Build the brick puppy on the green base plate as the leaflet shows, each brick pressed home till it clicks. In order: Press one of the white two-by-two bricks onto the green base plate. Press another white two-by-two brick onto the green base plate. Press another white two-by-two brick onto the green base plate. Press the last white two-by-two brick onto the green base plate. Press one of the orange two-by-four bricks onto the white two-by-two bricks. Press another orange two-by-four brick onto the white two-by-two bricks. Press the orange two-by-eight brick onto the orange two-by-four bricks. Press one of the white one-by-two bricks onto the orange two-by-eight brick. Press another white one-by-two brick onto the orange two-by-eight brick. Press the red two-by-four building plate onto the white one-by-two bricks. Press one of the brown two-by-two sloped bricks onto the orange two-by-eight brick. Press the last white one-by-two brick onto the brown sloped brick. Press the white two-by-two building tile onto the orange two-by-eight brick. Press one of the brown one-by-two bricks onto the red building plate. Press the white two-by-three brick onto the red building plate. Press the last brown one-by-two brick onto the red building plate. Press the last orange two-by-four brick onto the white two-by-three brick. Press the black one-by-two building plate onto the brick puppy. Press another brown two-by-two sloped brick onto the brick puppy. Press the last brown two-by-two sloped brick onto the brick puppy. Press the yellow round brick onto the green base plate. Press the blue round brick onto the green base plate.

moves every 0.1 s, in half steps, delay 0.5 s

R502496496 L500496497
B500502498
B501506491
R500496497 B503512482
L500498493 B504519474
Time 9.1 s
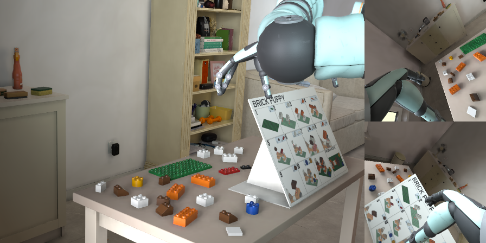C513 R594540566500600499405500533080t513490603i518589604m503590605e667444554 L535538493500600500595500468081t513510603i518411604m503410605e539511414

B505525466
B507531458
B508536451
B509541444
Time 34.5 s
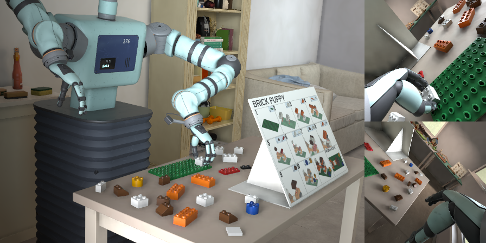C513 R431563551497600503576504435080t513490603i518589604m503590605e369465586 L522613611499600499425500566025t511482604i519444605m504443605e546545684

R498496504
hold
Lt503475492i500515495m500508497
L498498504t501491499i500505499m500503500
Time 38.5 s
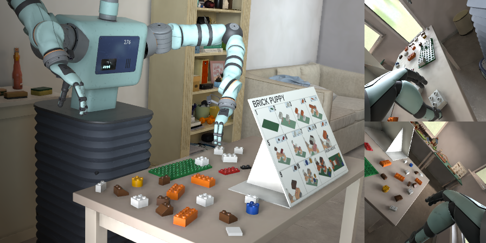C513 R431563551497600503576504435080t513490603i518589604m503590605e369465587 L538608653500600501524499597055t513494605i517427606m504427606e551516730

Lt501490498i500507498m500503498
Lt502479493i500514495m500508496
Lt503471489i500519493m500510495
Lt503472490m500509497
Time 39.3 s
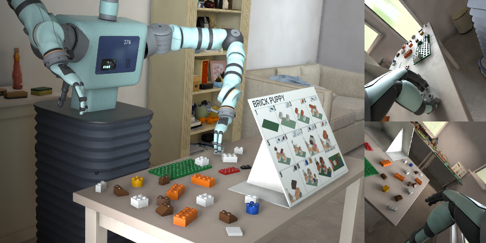C513 R431563551497600503576504435080t513490603i518589604m503590605e369465587 L538614653500600501524499597026t513482604i518443605m504442605e551521728

L477460470499516498500
L459462445500524500500
L447466425500530500500
L438474412498534501500e510502410
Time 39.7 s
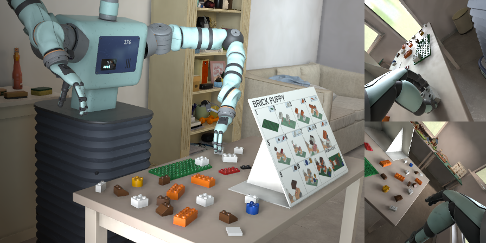C513 R431563551497600503576504435080t513490603i518589604m503590605e369465587 L538613652500600501526499597026t513481604i518443605m504443605e551520728

L436482413498534501500
L440488418500532500500
L450494432500528500500
L462500449497524500500
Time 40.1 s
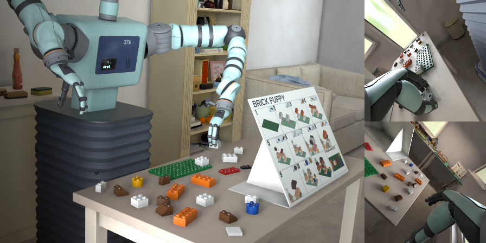C513 R431563551497600503576504435080t513490603i518589604m503590605e369465587 L532606643500600501539499592026t513481604i518443605m504443605e553517722

L477510470497516500500
L490516490498508501500
L497510500
L500502503
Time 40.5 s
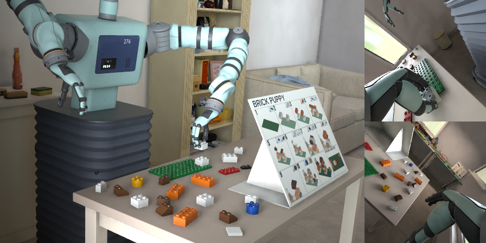C513 R431563550497600503576504435080t513490603i518589604m503590605e368465586 L519603624500600501561499579026t513481604i518443605m504443605e554519702

hold
hold
hold
hold
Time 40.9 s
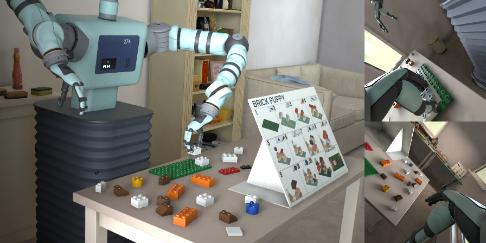C513 R431563550497600503576504435080t513490603i518589604m503590605e368465586 L515606618500600500569500572026t513481604i518443605m504443605e552525694

hold
L502496503
hold
L500498503
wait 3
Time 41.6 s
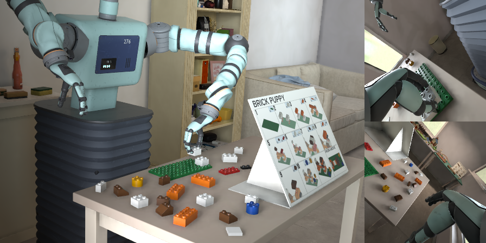C513 R431563550497600503576504435080t513490603i518589604m503590605e368465586 L515606618500600500569500573026t513481604i518443605m504443605e552526694

L497498500500502497500
L497502500
L498506501500500500500
L500508503
L500508503
L498508501
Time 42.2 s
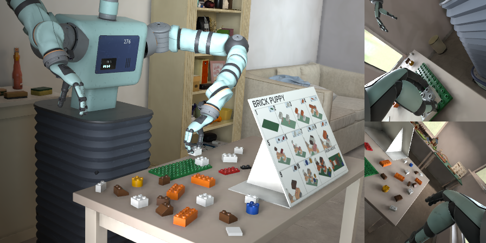C513 R431563550497600503576504435080t513490603i518589604m503590605e368465586 L515606618500600500569500573026t513481604i518443605m504443605e552526694

L500508500
L501508502
L500508503
L498506501
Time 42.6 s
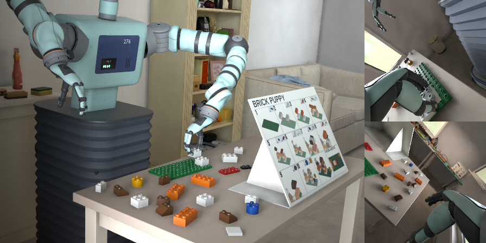C513 R431563550497600503576504435080t513490603i518589604m503590605e368465586 L515608618501600500569500572026t513481604i518443605m504443605e552527693

L498506501
L500506503
L500506503
L500508503
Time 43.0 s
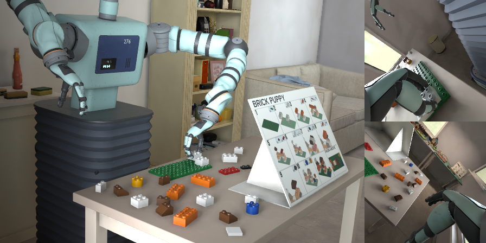C513 R431563550497600503576504435080t513490603i518589604m503590605e368465586 L515610618500600500569500572026t513481604i518443605m504443605e552529693

L500512503
L501516502
L501516502
L500518503e498508494
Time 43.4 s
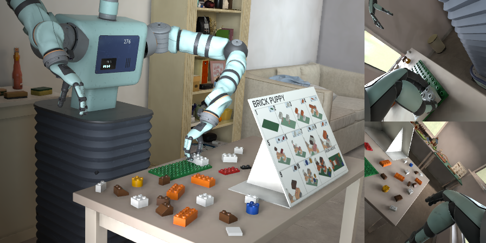C513 R431563550497600503576504435080t513490603i518589604m503590605e368465586 L515612618500600500569500572026t513481604i518443605m504443605e552530693

L500522503
L500498500500500500500
L501498502
Li499519493
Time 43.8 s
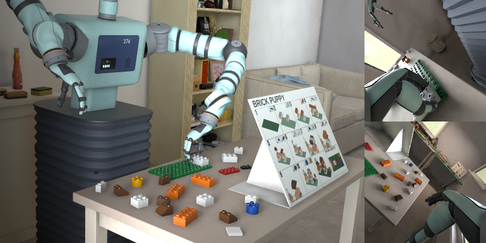C513 R431563551497600503576504435080t513490603i518589604m503590605e368465586 L515613618501600500569500572026t513482604i518444605m504443605e551532692

hold
hold
hold
L500498503t502473491i499517494
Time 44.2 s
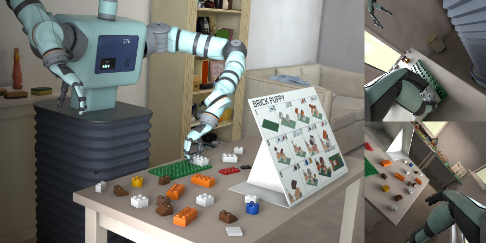C513 R431563551497600503576504435080t513490603i518589604m503590605e369465586 L515613618501600500569500572026t513482604i518444605m504444605e551531692

L500496503t501487498i499508498m500504499
Lt500501500i500499500m500499500
L498492501t500501500
L498476501t500501500i500498500m500498500
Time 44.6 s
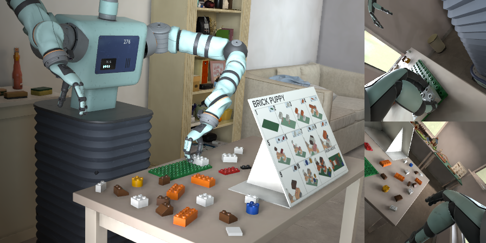C513 R431563551497600503576504435080t513490603i518589604m503590605e369465586 L515613618501600500569500572026t513482604i519444605m504444605e551531692

L499458506t500501500i500498500m500498500
L503438518t500503500i500496500m500496500
L507426531501500502500t500507500i500492500m500492500
L509438548t500504500
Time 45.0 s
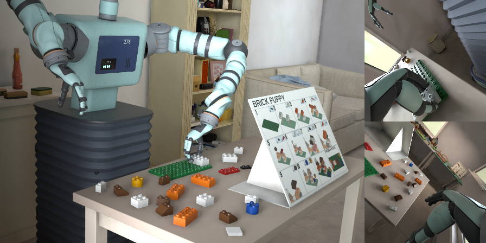C513 R431563550497600503576504435080t513490603i518589604m503590605e369465586 L515613618501600500569500572029t513484605i518443605m504442606e552530692

L511458558i499495500
L511472551
L508482536
L503490518t500499500
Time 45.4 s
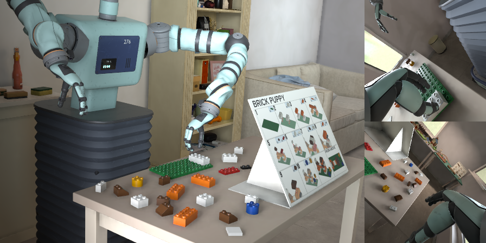C513 R431563550497600503576504435080t513490603i518589604m503590605e368465586 L516602620501600499569500572034t513486605i519439606m504439606e553524695

hold
hold
hold
hold
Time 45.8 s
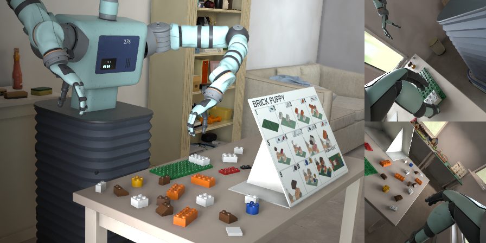C513 R431563551497600503576504435080t513490603i518589604m503590605e368465586 L518594631500600500569500572043t513489605i518433606m504433606e554517708

R498498501
R501498492499502498500
R506500477497504495500
R510504461496506491500e469544459
R512510448496510488500e460562447 L498498501
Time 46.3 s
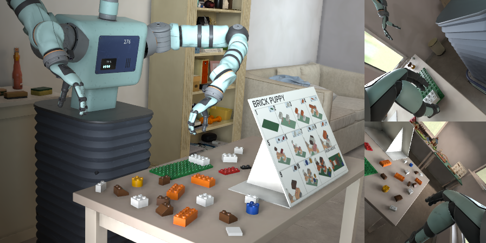C513 R431563550497600503576504435080t513490603i518589604m503590605e369465586 L519593632500600500569500572043t513488605i518433606m504433606e554517710

R517518437496512488500e464580438
R526528433496514491500e471598427
R538542432497514492500e484614421
R550556438500514493500e503624420
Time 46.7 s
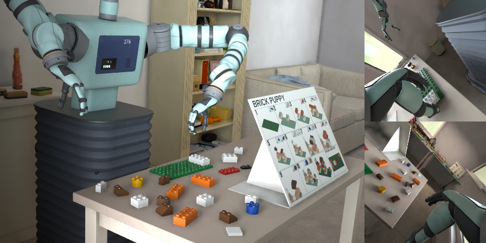C513 R432563547500600502575501433080t513490603i518589604m503590605e367467584 L519593632500600500569500572043t513488605i518433606m504433606e554517710

R562566449499512496500e525630424
R574572466500508500500e547632431
R587574485501504504500e568622440 Le500502497
R592570499502502506500e582612453
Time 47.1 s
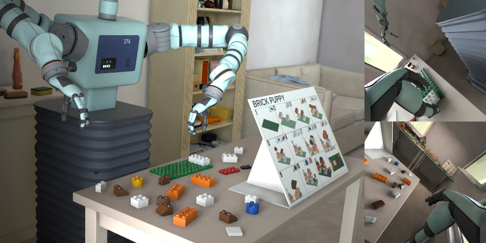C513 R439570530509600500567494426080t513490603i518589604m503590605e359490566 L518593632500600500569500572043t513488605i518433606m504433606e554517710

R594562512500498507500e588598465
R589550523497496510500e590576476
R577538526496496508500e580558485
R560526526496496505500
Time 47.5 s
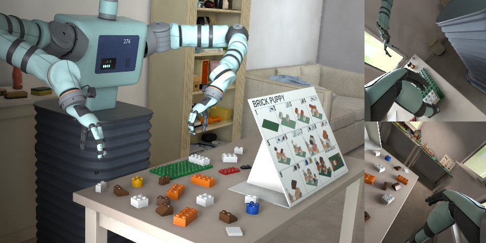C513 R452585522510600501562495422080t513490603i518589604m503590605e364511554 L519593632500600500569500572043t513488605i518433606m504433606e554517710

R539516521496496505500
R520504511
R506498505
hold
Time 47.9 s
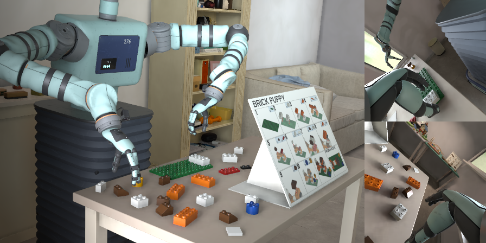C513 R472599524503600502563500422080t513490603i518589604m503590605e382532546 L519593632500600500569500572043t513488605i518433606m504433606e554516710

hold
hold
hold
hold
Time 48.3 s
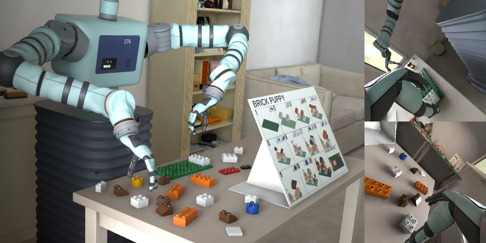C513 R480602527500600500565500424080t513490603i518589604m503590605e392538545 L519593632500600500569500572043t513488605i518433606m504433606e554516710

R497494502
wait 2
R500496503
hold
R500502503t500504501i500496501m500496500
R500516503t500510501i500490501m500490500
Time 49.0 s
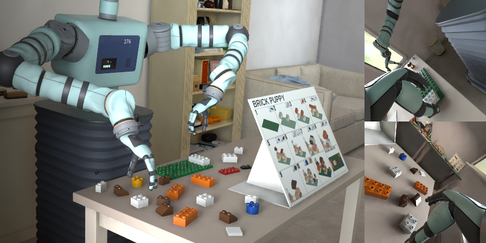C513 R479602527500600500565500424080t513490603i518589604m503590605e392538545 L519593632500600500569500572043t513488605i518433606m504433606e554516710

R498530501500498500500t500511501i500488501m500488500
R498540501t500513500i500488500m500488500
R500542503t500511500i500489500m500488500
R500534503t500512500i500489500m500488500
R500520503t500513500i500489500m500488500
R497508502t500512500i500489500m500488500
